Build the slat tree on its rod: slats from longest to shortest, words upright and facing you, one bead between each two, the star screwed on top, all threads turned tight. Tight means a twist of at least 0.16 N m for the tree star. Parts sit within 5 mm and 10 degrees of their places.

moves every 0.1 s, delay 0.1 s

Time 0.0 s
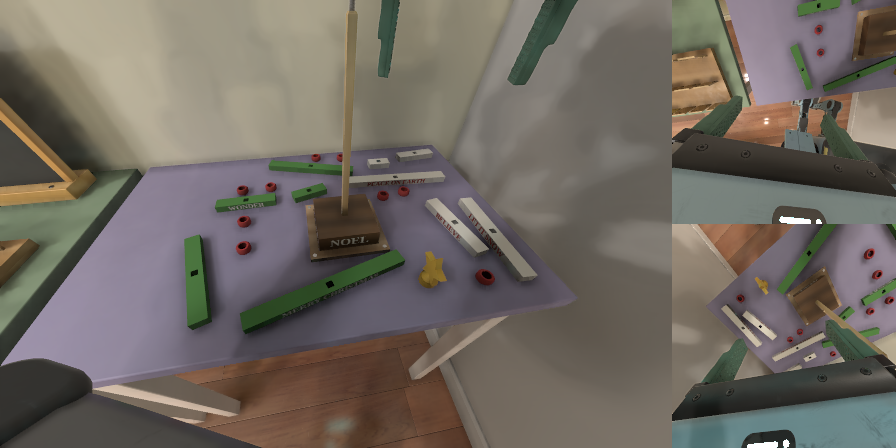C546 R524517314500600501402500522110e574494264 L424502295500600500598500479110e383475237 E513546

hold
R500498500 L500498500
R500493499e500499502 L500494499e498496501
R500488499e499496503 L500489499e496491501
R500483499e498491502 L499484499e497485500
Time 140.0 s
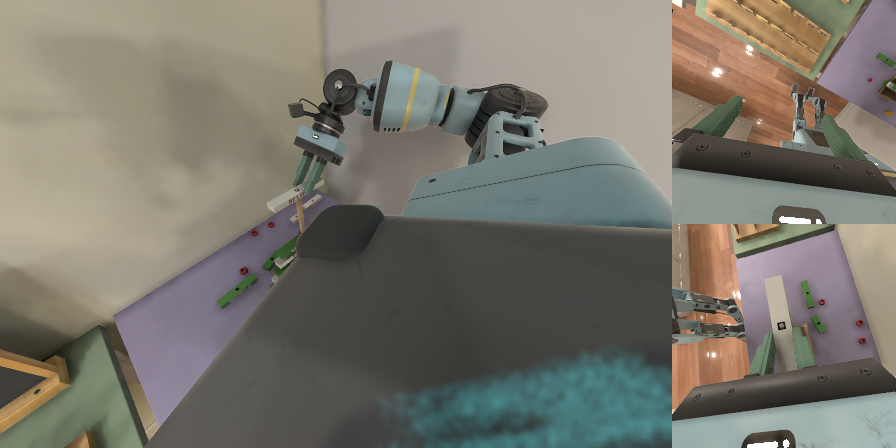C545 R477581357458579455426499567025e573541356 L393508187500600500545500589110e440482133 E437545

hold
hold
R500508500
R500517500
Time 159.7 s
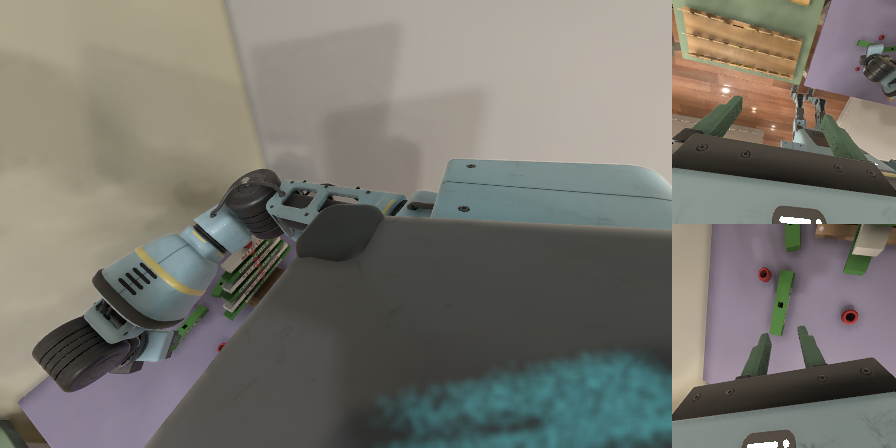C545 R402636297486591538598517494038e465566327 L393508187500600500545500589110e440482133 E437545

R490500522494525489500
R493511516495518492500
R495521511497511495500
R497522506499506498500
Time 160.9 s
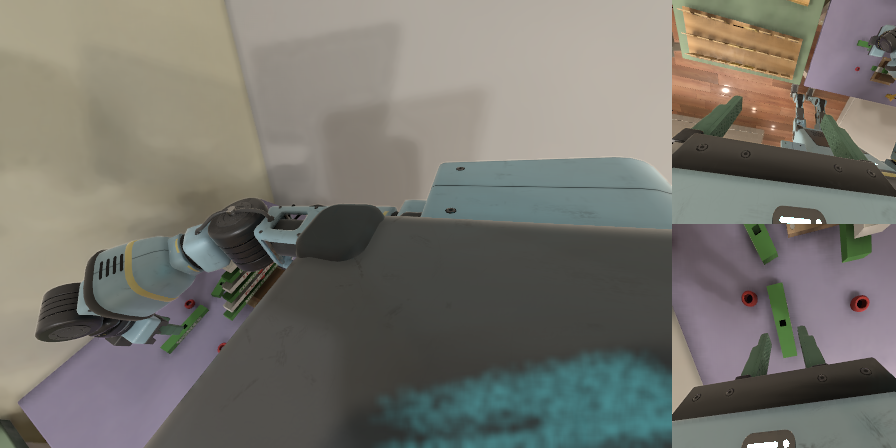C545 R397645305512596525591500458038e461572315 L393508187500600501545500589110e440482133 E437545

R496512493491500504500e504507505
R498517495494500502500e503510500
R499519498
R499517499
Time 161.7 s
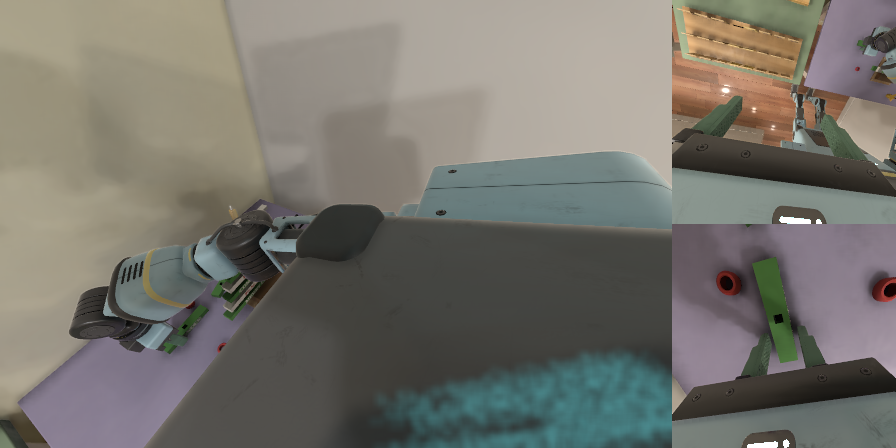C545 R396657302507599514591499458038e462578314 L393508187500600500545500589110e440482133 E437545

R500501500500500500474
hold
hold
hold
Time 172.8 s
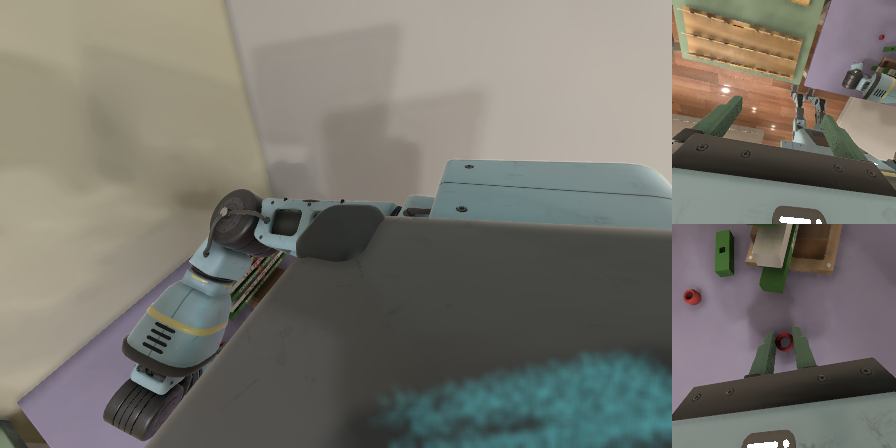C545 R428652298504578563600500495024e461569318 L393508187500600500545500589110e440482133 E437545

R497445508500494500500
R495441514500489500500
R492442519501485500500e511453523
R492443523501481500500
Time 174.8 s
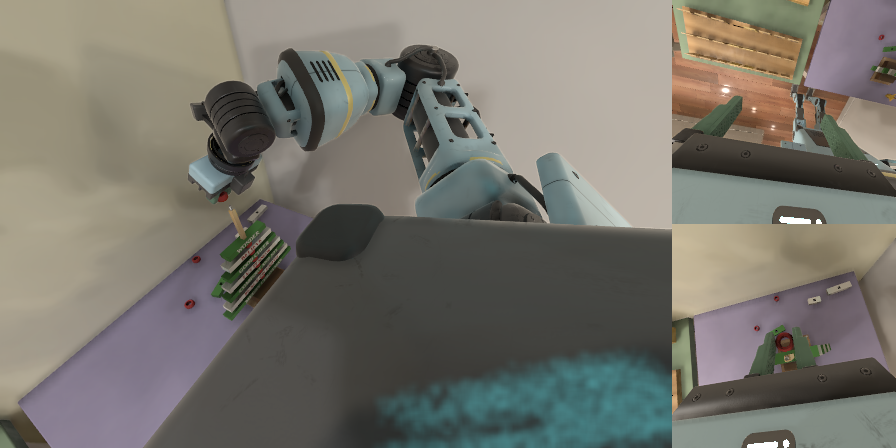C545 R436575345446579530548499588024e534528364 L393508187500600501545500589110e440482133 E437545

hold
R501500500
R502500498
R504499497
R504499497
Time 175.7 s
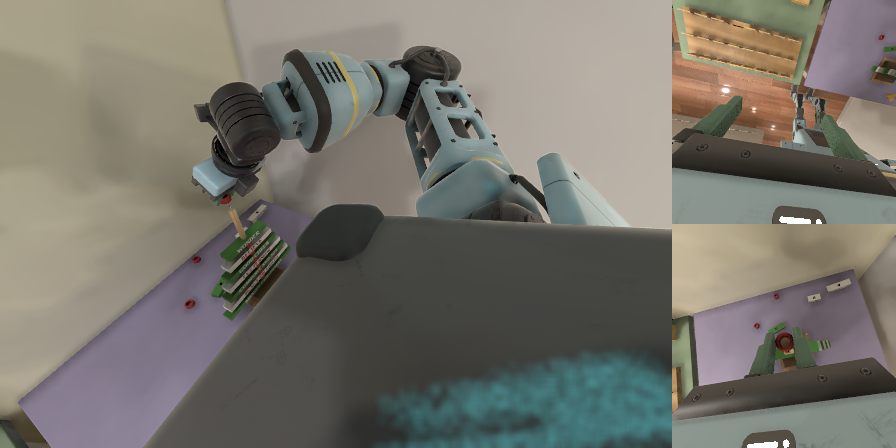C545 R439574343446579530548499588024e535529364 L393508187500600500545500589110e440482133 E437545

R504500497e501497499
R503501497e501497499
R503503497e500499499
R502505498
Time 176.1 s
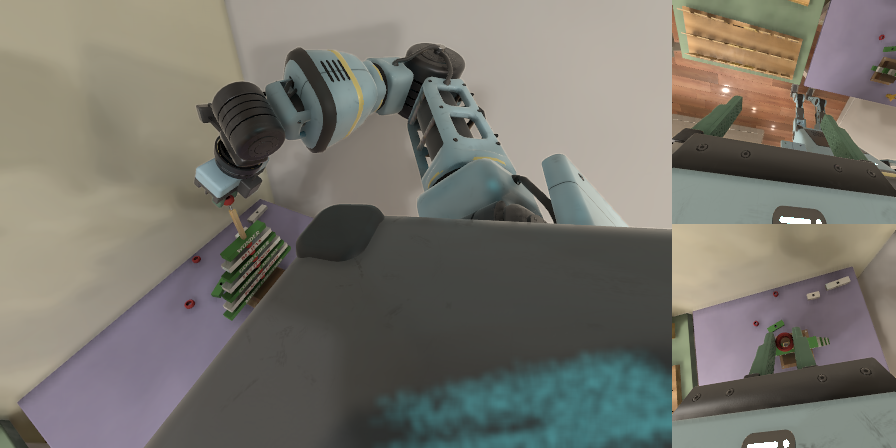C545 R441574342447579530548499588024e536528364 L393508187500600500545500589110e440482133 E437545

R501505500
R500506500
R500506500
R500506500
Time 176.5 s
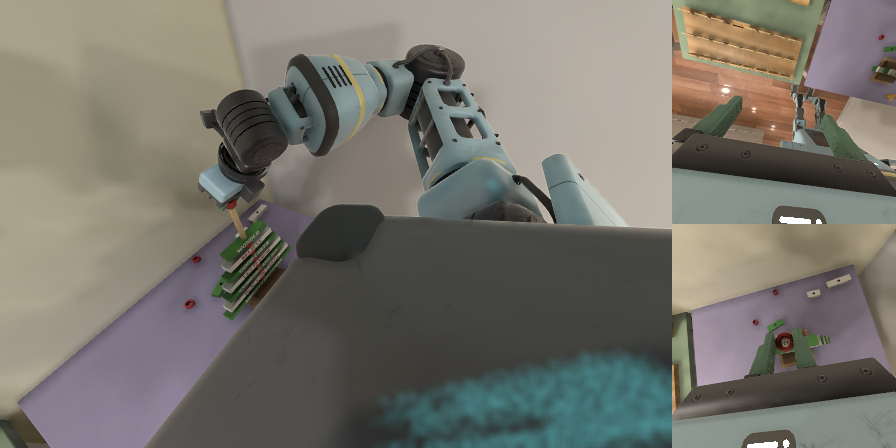C545 R441576341447579530548499588024e536528364 L393507187500600500545500589110e440482133 E437545

R500505500
R500505500
R500506500
R500506500
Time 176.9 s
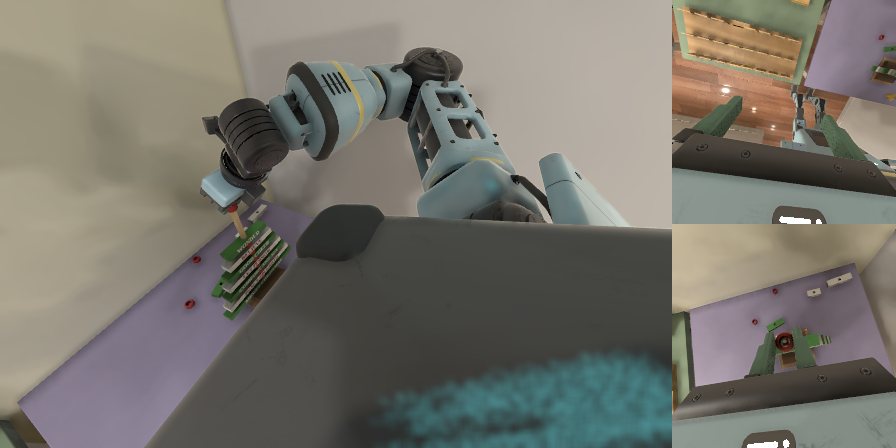C545 R441579341447579530548499588024e536529364 L393508187500600500545500589110e440482133 E437545

R500506500
R500504500
hold
hold
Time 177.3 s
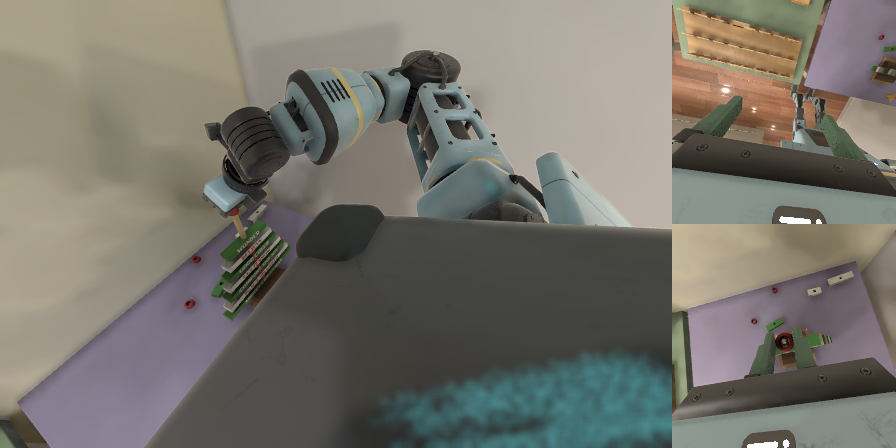C545 R441581341447579530548499588024e536530364 L393508187500600500545500589110e440482133 E437545

hold
R500507500
R500515500
R500523500
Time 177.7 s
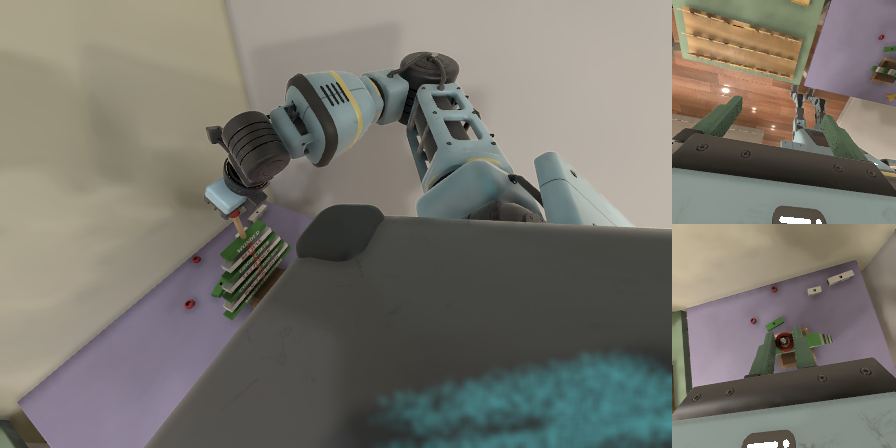C545 R441583341447579530548499588024e536531365 L393508187500600500545500589110e440482133 E437545

R500527500
R500526500
R501523500
R500519500
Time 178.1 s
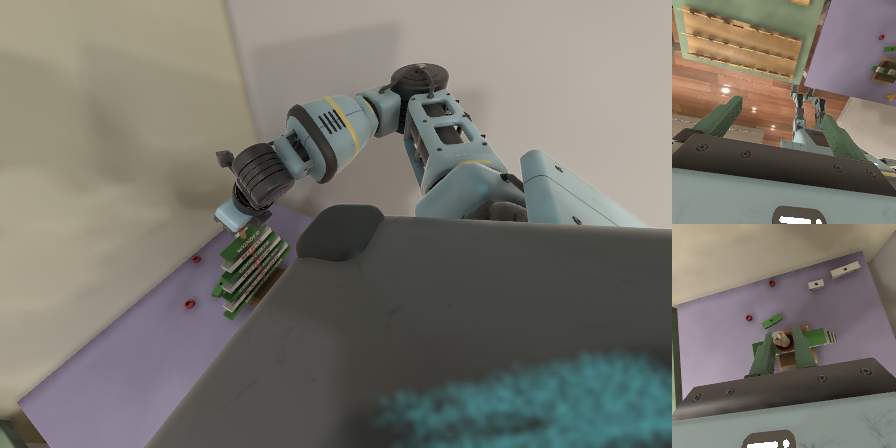C545 R441594341447579530548498588024e534535365 L393508187500600500545500589110e440482133 E437545

R500515500e496502500
R500510500
R500505500
hold
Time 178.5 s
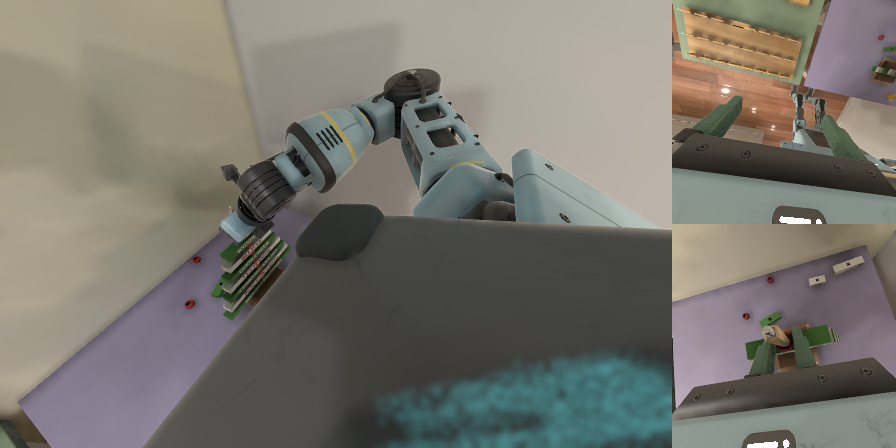C545 R441601341447579530548498588024e532537366 L393508188500600501545500589110e440482133 E437545

hold
hold
R500500500500500500514
hold
hold
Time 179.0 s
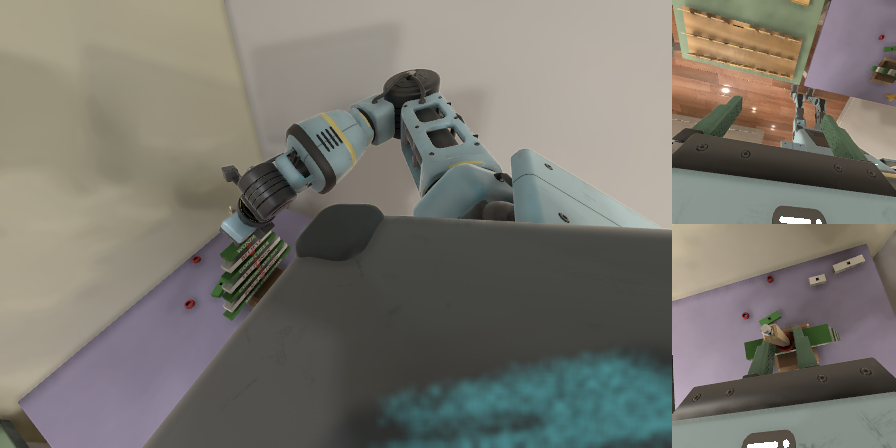C545 R441601341447579530548499588034e532537366 L393508187500600500545500589110e440482133 E437545

hold
R505496498
R513489494
R519478490
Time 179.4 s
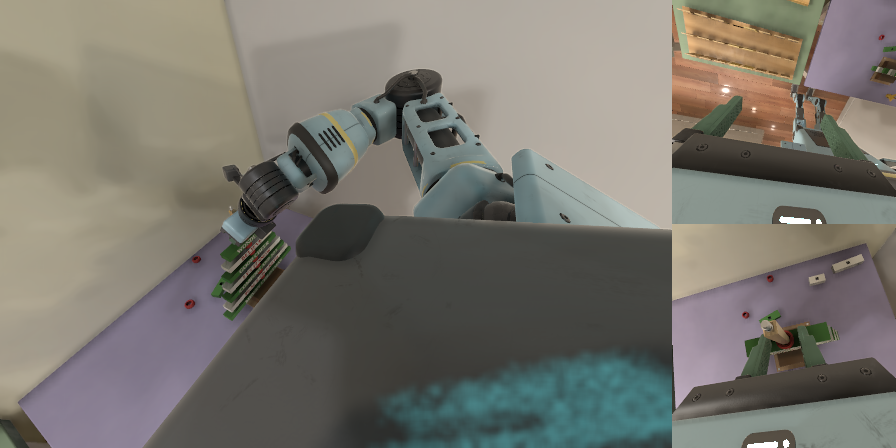C545 R442600341447579530548499588038e533537366 L393508187500600500545500589110e440482133 E437545

R524464487
R522454488
R515447491
R508446495e508482495
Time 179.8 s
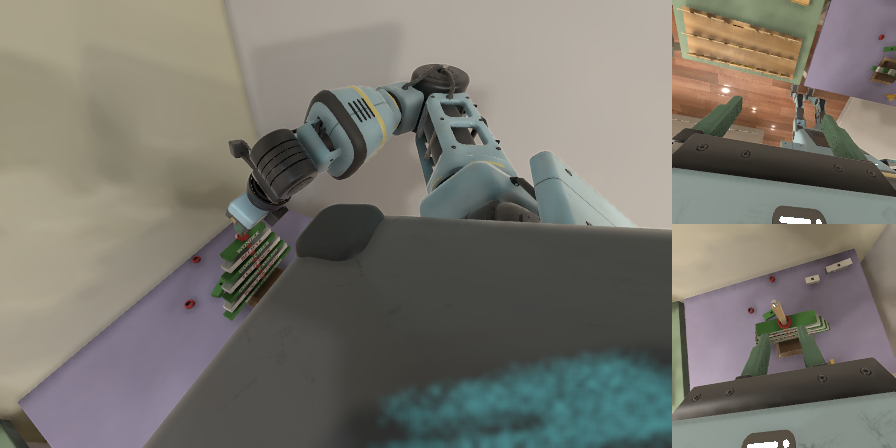C545 R451583336447579530548499588038e542535365 L393508187500600500545500589110e440482133 E437545

R503449498e504479495
R500455500e500484496
R500462500e497491498
R500473500
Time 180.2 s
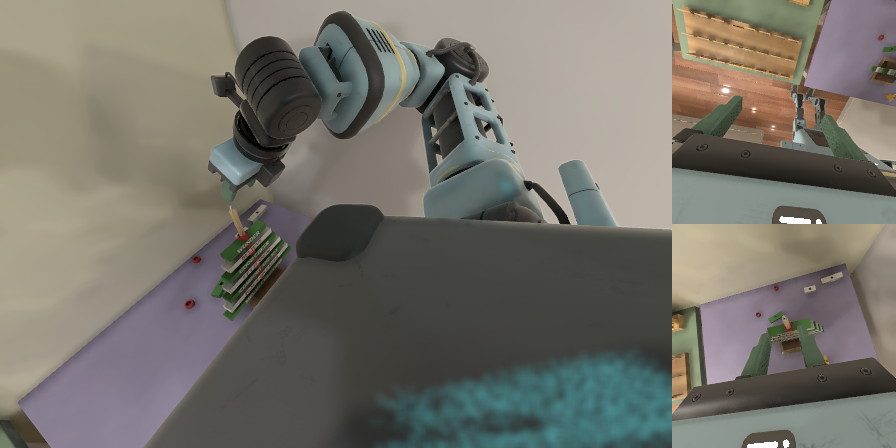C545 R453561335447579530548499588038e545527363 L393508187500600500545500589110e440482133 E437545

R499480501
R500490500
R500495500
hold
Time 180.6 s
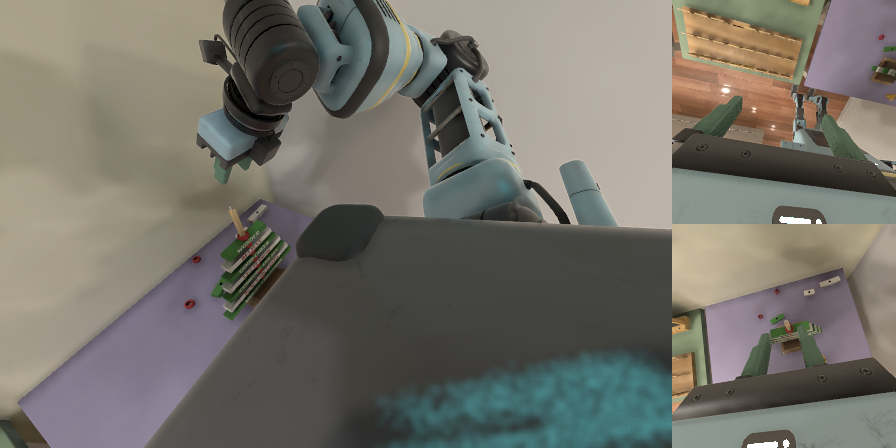C545 R453554335447579530548499588038e544525363 L393508187500600500545500589110e440482133 E437545

hold
hold
B501498505
B505493518
B511485536
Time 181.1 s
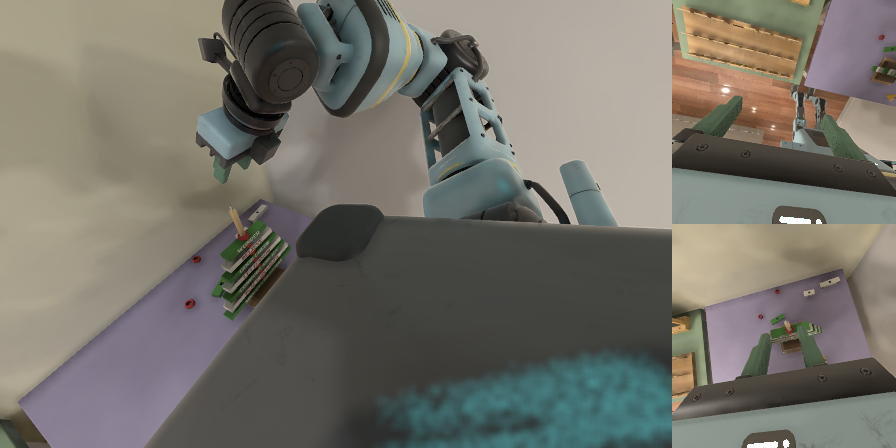C545 R453554335447579530548499588038e543525363 L393508187500600501545500589110e440482133 E437545

B516479551
B519476559
B519477559
B516480552
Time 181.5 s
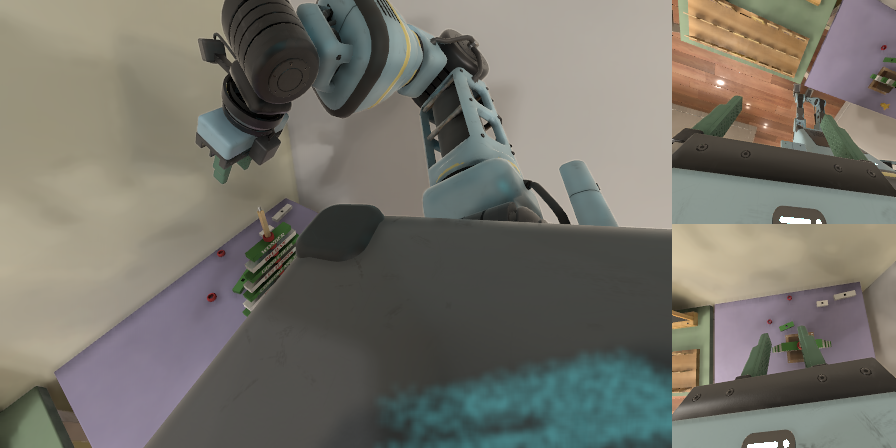C545 R453554335447579530548499588038e543525362 L393508187500600501545500589110e440482133 E437545

B511485538
B505493519
hold
hold
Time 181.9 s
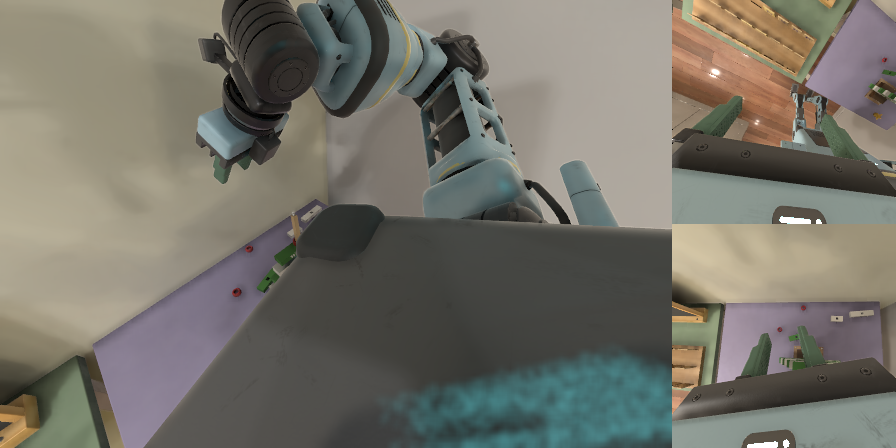C545 R453554335447580530548499588038e544525362 L393508187500600500545500589110e440482132 E437545

hold
hold
hold
hold
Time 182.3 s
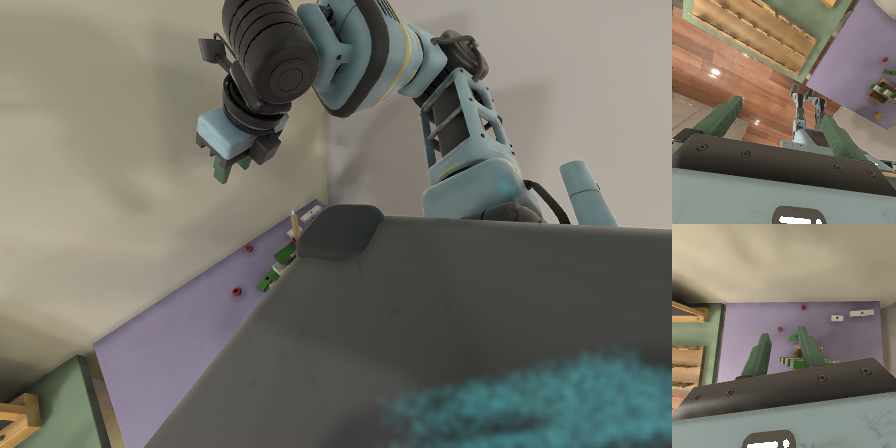C545 R453554335447579530548499588038e543525363 L393508187500600501545500589110e440482133 E437545

hold
R503507510499505499500
R506516523498511498500
R509526537497517496500
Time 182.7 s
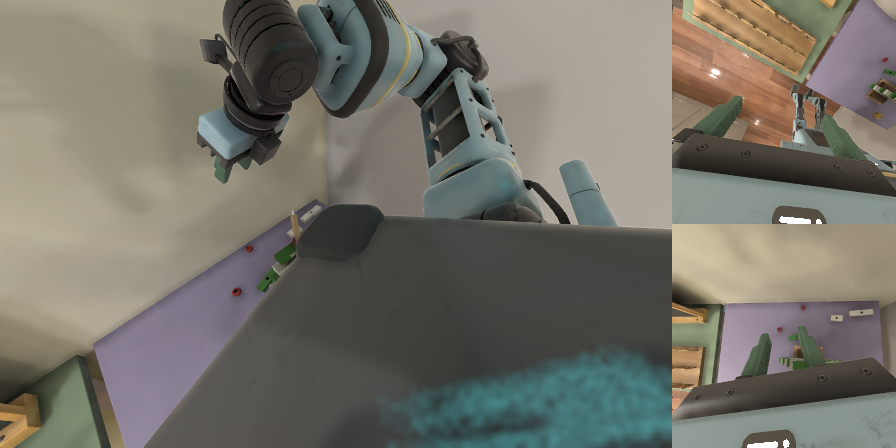C545 R453555337449580531551499586038e544526363 L393508187500600501545500589110e440482134 E437545

R512532546497522495500
R513535549496524495500
R514536549496525496500
R513538548496526497500e504510500
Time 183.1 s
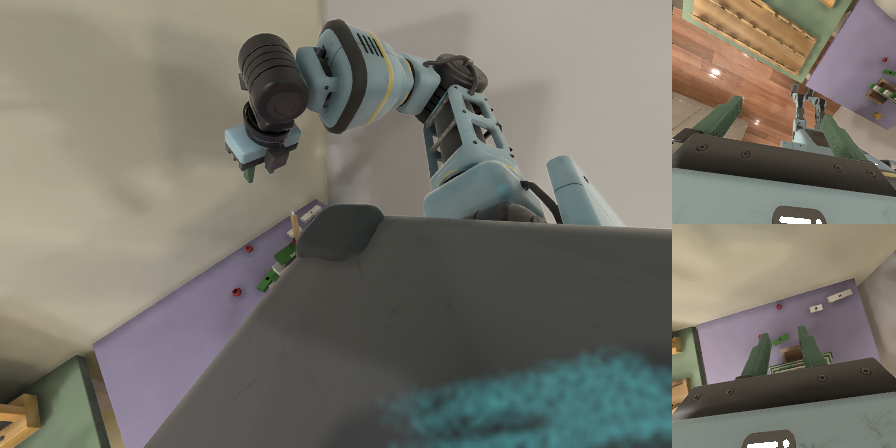C545 R458568355465585540574499567038e547533364 L393508187500600500545500589110e440482133 E437545

R512539547496527497500
R511540545496528498500
R509543543497529499500
R507544540498529500500
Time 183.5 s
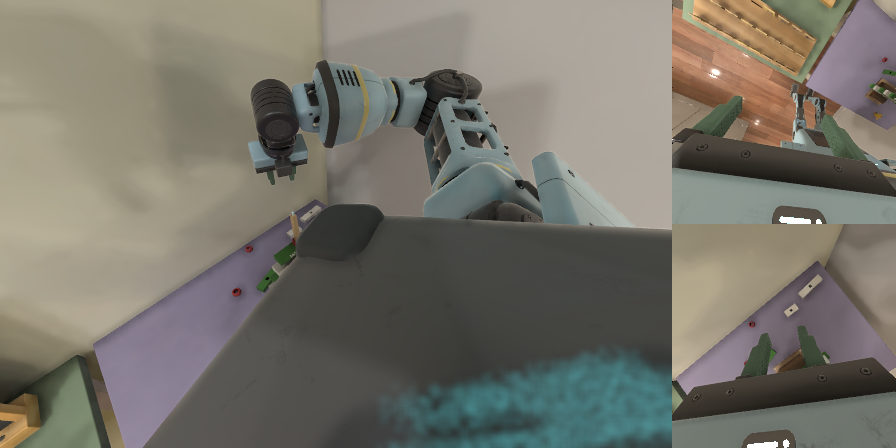C545 R464586375486589544595498532038e547537365 L393508187500600501545500589110e440482133 E437545

R506545538498529500500
R506547537497529500500e476506503
R506548536497528501500e475505502
R504549533496526502500
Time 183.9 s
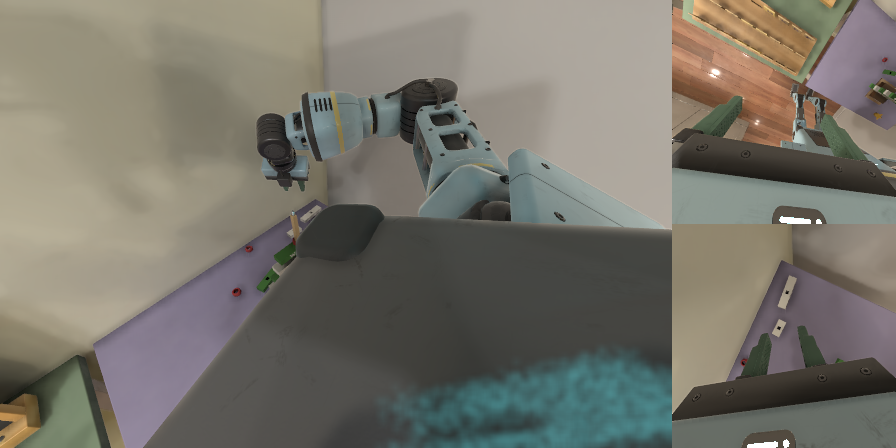C545 R467605393507590543599498488038e539540366 L393508187500600500545500589110e440482133 E437545

R503549531495525502500
R503550527494522502500
R501546523495518503500
R500540516497513503500
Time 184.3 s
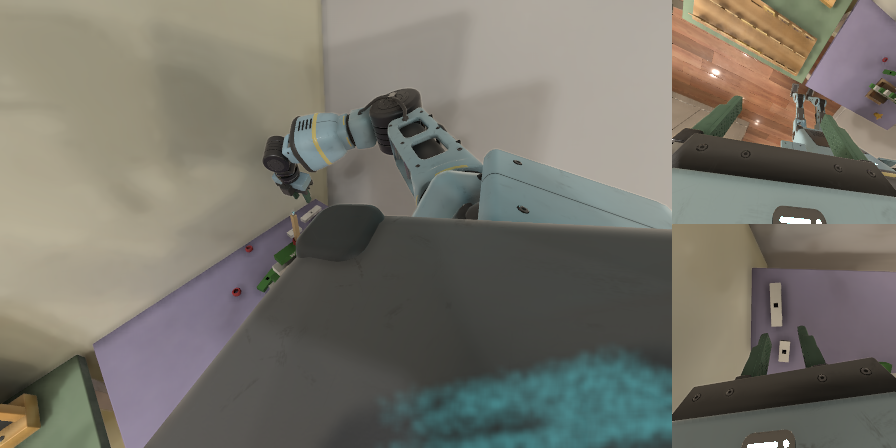C545 R470627406519593531588498453038e527546366 L393508187500600500545500589110e440482133 E437545

R500533510498508503500
R499524505499504502500
R499516502
R499508500
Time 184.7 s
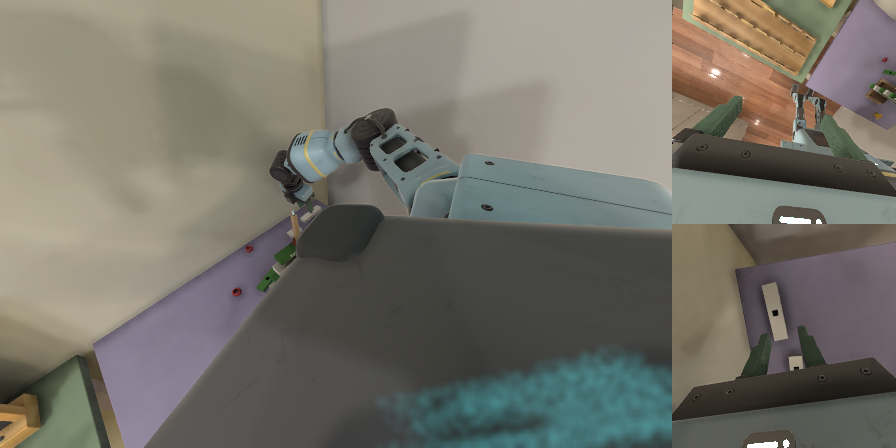C545 R470642412520595525580499440038e519554365 L393508187500600500545500589110e440482133 E437545

hold
hold
R496506503e491502498
R493513506e484507496
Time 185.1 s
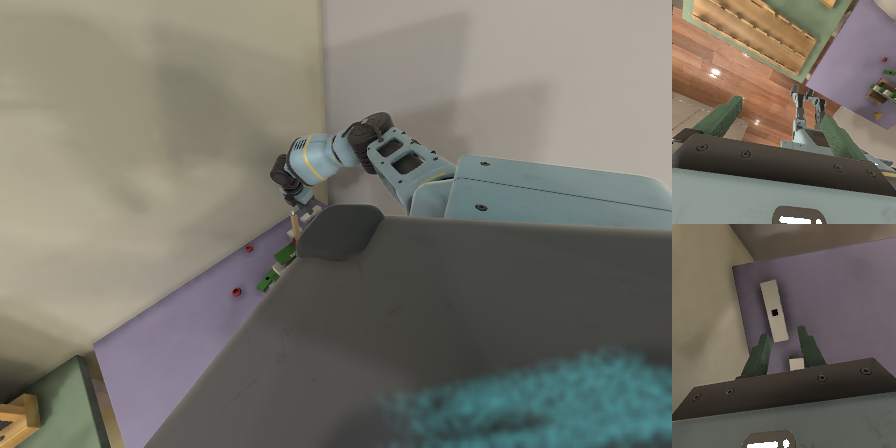C545 R470644412520595525580499441038e518556364 L393508187500600500545500589110e440482133 E437545

R495519504e485512495
R498520502
R500518500
R500516499
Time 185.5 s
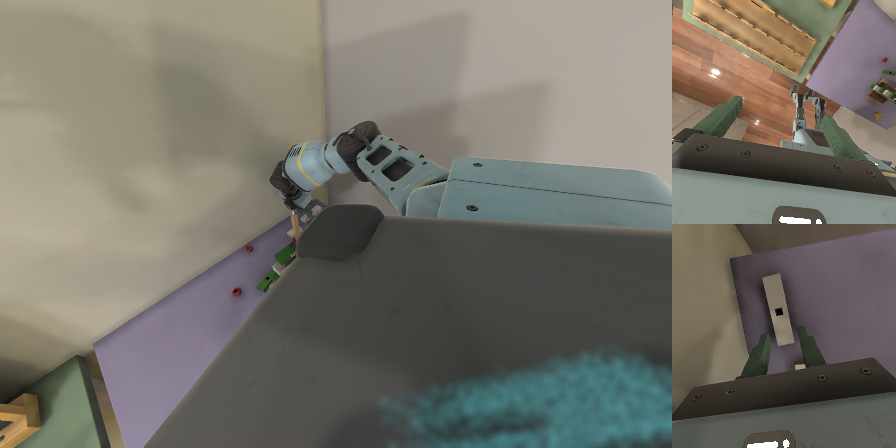C545 R468651414520595525580499441038e512560362 L393508187500600501545500589110e440482133 E437545

R500511500
R500506500
hold
R500501501500500500474
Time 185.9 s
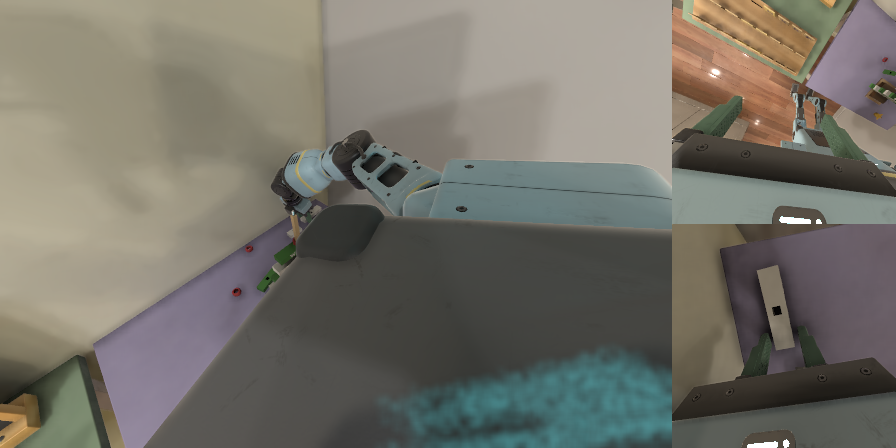C545 R468656413520595525581499441038e510563361 L393508187500600500545500589110e440482133 E437545

hold
hold
hold
R501497499
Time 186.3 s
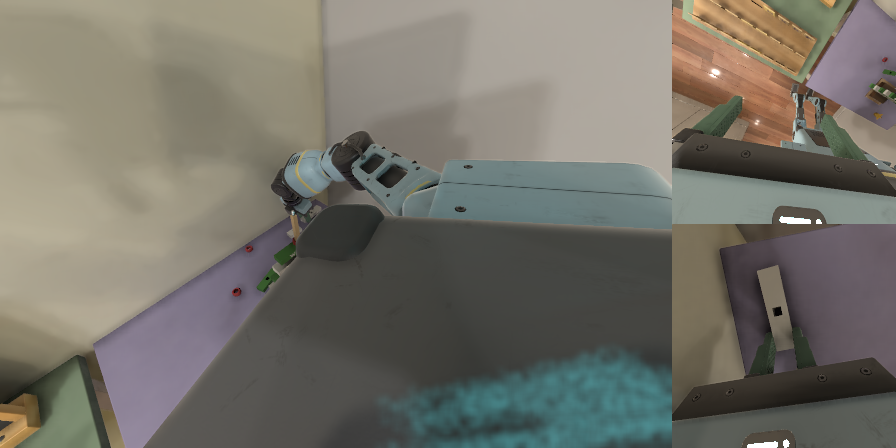C545 R468657414520595525581499441024e510564361 L393508187500600500545500589110e440482133 E437545

R502485498500501500500
R503471496500504500500
R506455490500510500500
R510445483500517500500e526465508
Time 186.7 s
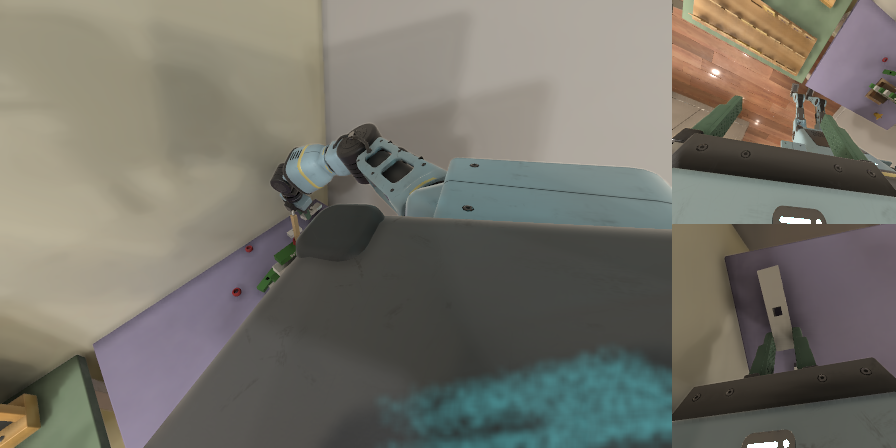C545 R469650413521595525579499439024e514559363 L393508187500600500545500589110e440482133 E437545

R513446477500524499500
R515453473500530499500
R515461471500532499500
R514465471499533499500
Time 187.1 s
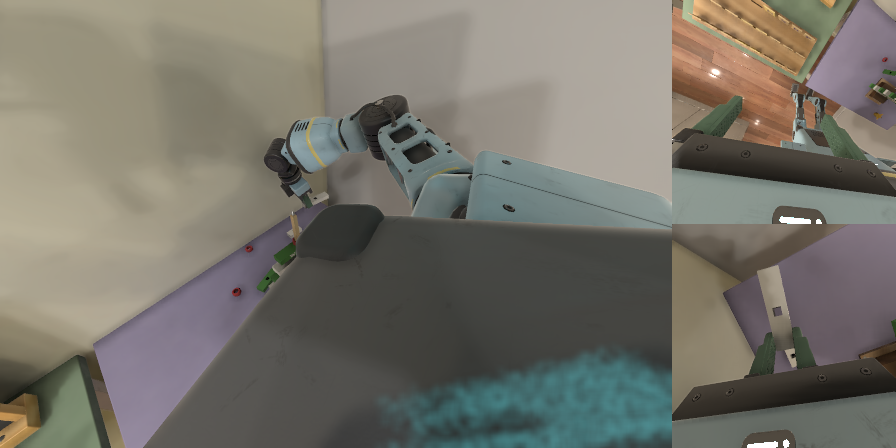C545 R474628404528594518554500416024e525547366 L393508187500600500545500589110e440482133 E437545

R513468471499533499500
R512469471500533499500
R511470471500532499500e514490500
R510471471499532499500
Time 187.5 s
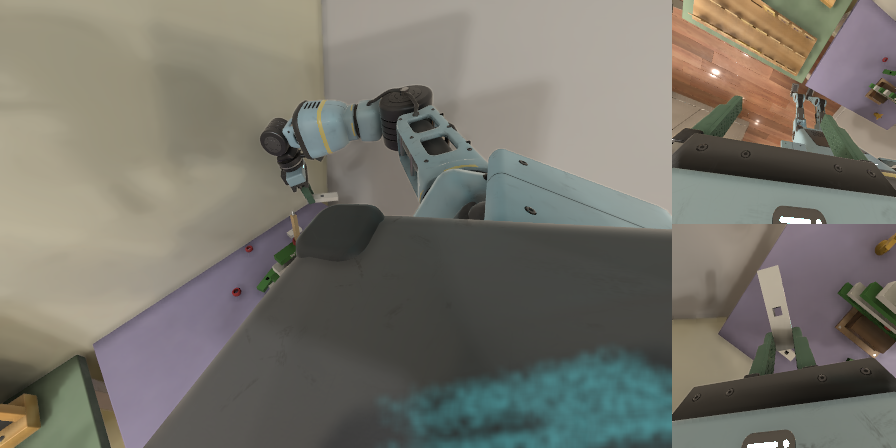C545 R480613391533594504508501400024e533543366 L393508187500600500545500589110e440482133 E437545

R509471471499533500500
R509471472499533500500
R508472472499533500500
R507473472499533500500
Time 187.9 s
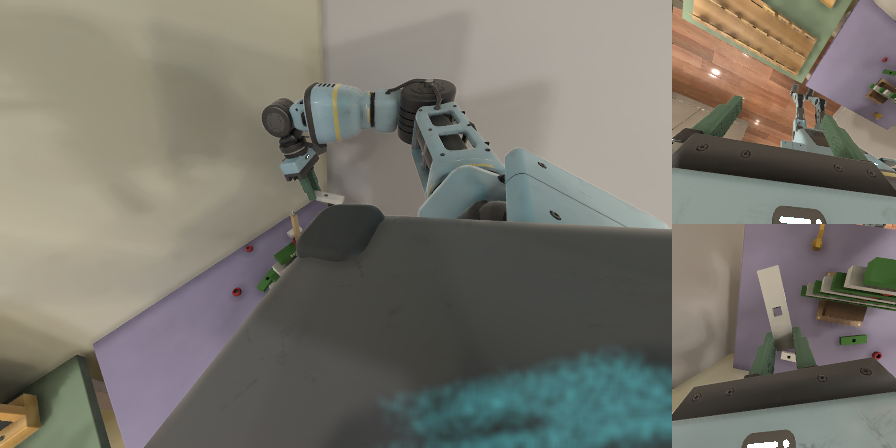C545 R484601379531594488461501408024e541540366 L393508187500600500545500589110e440482133 E437545

R506475474499532500500
R505476475499532500500
R504477476500532500500
R503478477500532500500
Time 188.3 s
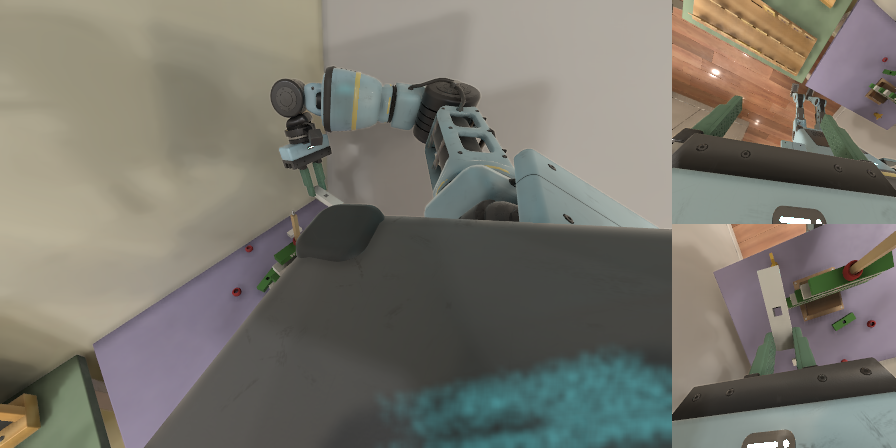C545 R486589367521595475422501437024e550541364 L393508187500600500545500589110e440482133 E437545

R503480477499532500500
R502481479500532500500
R501483480500532500500
R500484481500533500500
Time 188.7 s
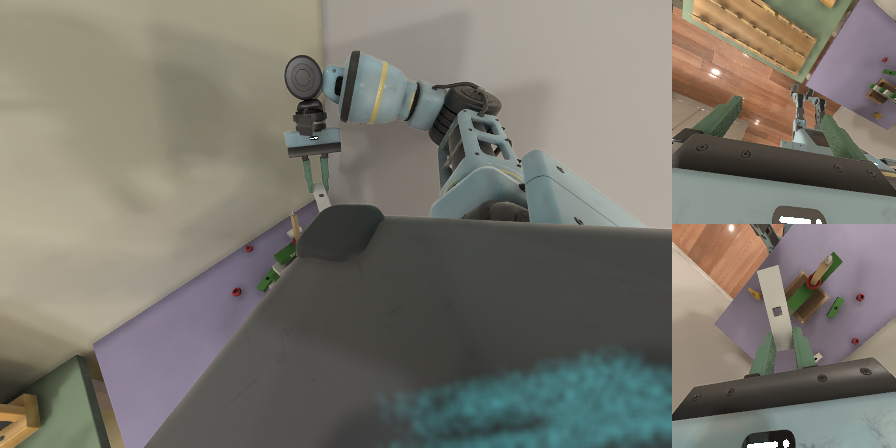C545 R488580357507595469402501480024e559543362 L393508187500600500545500589110e440482133 E437545

R500485481500533500500
R500486481500532500500
R499488481500530500500
R499492481500529500500
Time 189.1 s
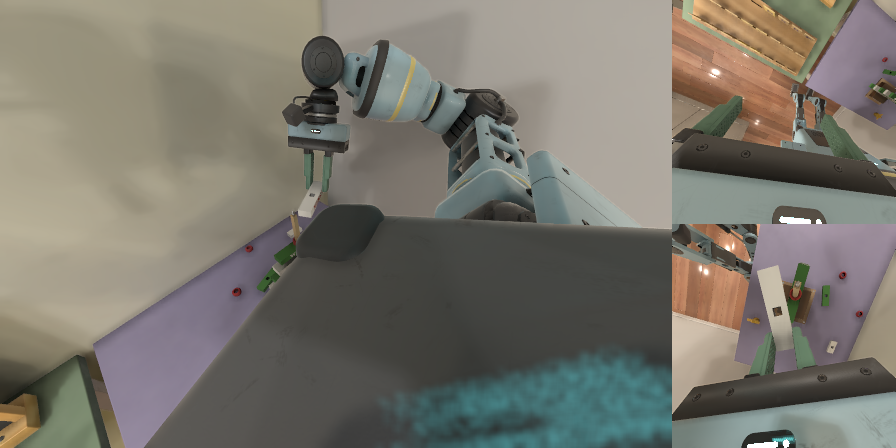C545 R488574349492595471404501529024e565545360 L393508187500600500545500589110e440482133 E437545

R498497482500525500500
R498502484500520500500
R497507487499513500500
R497510490499507500500
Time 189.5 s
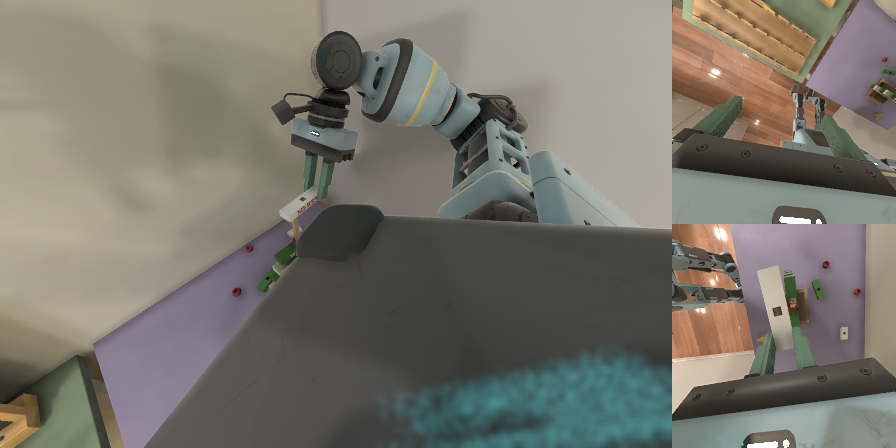C545 R487572341481596477422500562024e569546358 L393508187500600500545500589110e440482133 E437545

R498507495
hold
hold
hold
R499500501
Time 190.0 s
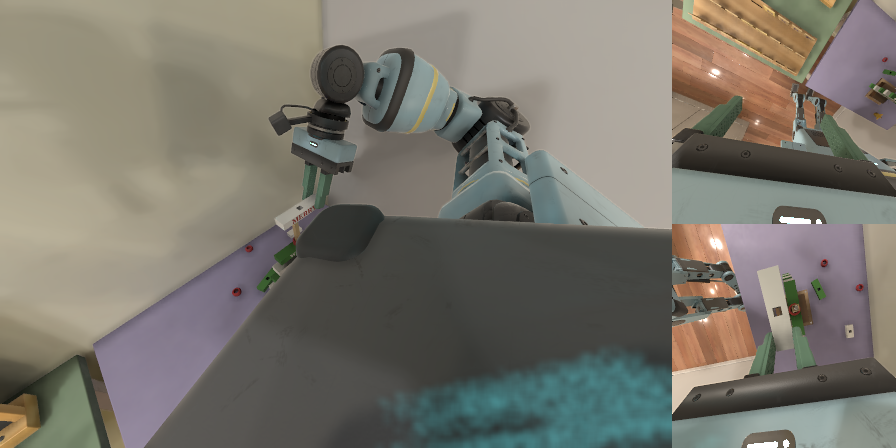C545 R486575338480595477426500567024e570547358 L393508187500600500545500589110e440482133 E437545

R497500503
R496500504
R496500503
R496500503
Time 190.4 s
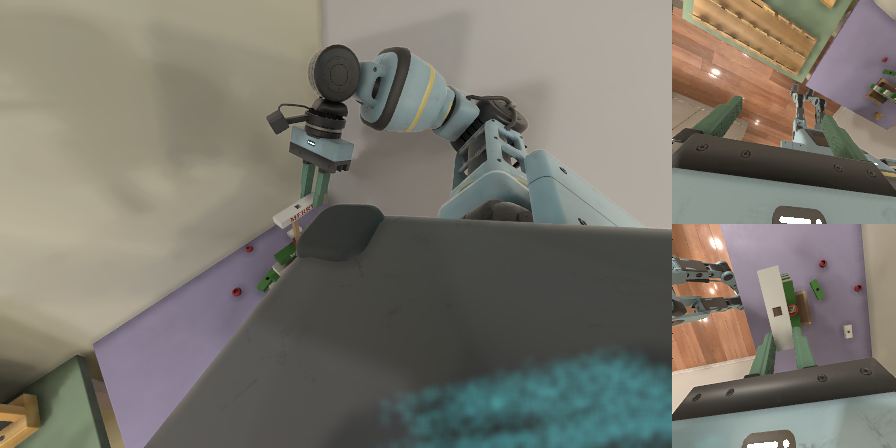C545 R485575339480595477426500567024e569546359 L393508187500600500545500589110e440482133 E437545

R496500503
R496500504
R496500504
R496500503
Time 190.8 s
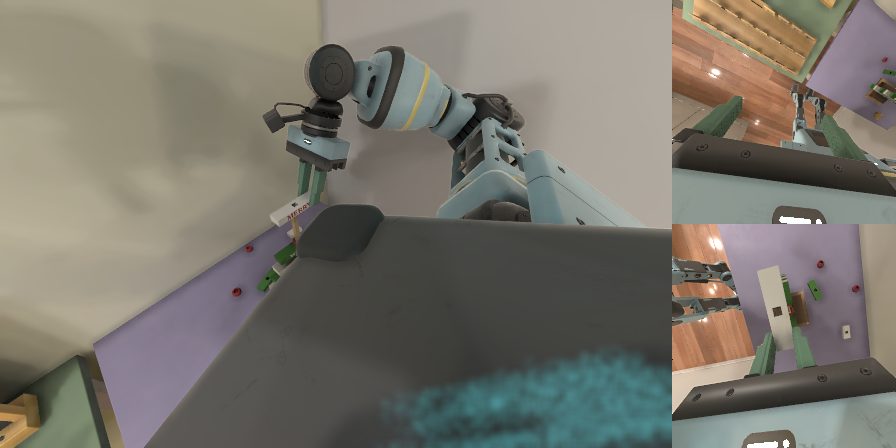C545 R483575341480595477426500567024e567546359 L393508187500600500545500589110e440482133 E437545

R496500503
R497502502
R499504501
R500505501
